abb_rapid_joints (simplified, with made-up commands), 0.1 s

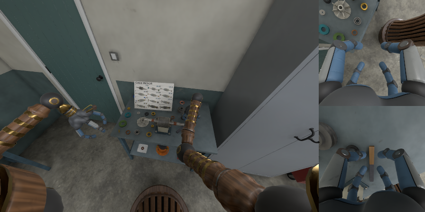R joints -25 33 45 83 -24 -106 164, 726 -289 67, 0 0 -100, -100 10 0, 54, tips 0 -37 179, 37 0 179, 0 37 179, -36 0 178. L joints 92 70 -89 121 95 -89 91, 493 399 284, 0 -42 -91, -47 -80 37, 79, tips 0 49 179, 50 0 179, 0 -50 179, -49 0 179. Torso joints 469. Base. Head 0 46. Camera 117 3 894, 69 0 -72, 0 -100 0
T_ROB_R: MoveAbsJ [-24.8,33.4,44.8,83.0,-23.6,-106.3,163.7], v10, fine, tool0;
T_ROB_R: g_MoveTo 54.1;
T_ROB_R: Set_thumb [0.0,-36.8,179.0];
T_ROB_R: Set_index [36.6,0.2,178.8];
T_ROB_R: Set_middle [0.2,36.9,178.9];
T_ROB_R: Set_ring [-36.4,-0.3,178.5];
T_ROB_L: MoveAbsJ [92.3,70.0,-88.7,120.8,95.2,-89.1,90.7], v10, fine, tool0;
T_ROB_L: g_MoveTo 79.4;
T_ROB_L: Set_thumb [0.0,49.5,179.2];
T_ROB_L: Set_index [49.5,0.0,178.9];
T_ROB_L: Set_middle [0.0,-49.5,178.9];
T_ROB_L: Set_ring [-49.3,0.0,178.9];
Set_torso [468.9];
Set_base [0.0,0.0,0.0];
Set_head [-0.1,46.1];

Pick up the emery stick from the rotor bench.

T_ROB_R: MoveAbsJ [-27.0,34.1,49.7,80.0,-25.7,-102.1,162.6], v200, fine, tool0;
T_ROB_R: Set_thumb [0.0,-36.2,179.0];
T_ROB_R: Set_index [36.7,0.1,178.9];
T_ROB_R: Set_middle [0.2,36.1,179.0];
T_ROB_R: Set_ring [-36.3,-0.3,179.0];
T_ROB_L: MoveAbsJ [92.2,70.0,-88.7,120.7,95.1,-89.1,90.7], v10, fine, tool0;
T_ROB_L: g_MoveTo 79.5;
T_ROB_L: Set_thumb [0.0,49.7,179.3];
T_ROB_L: Set_index [49.9,0.0,179.0];
T_ROB_L: Set_middle [0.0,-49.9,179.0];
T_ROB_L: Set_ring [-49.7,0.0,179.0];
Set_base [0.2,0.1,0.0];
Set_head [-0.2,46.2];
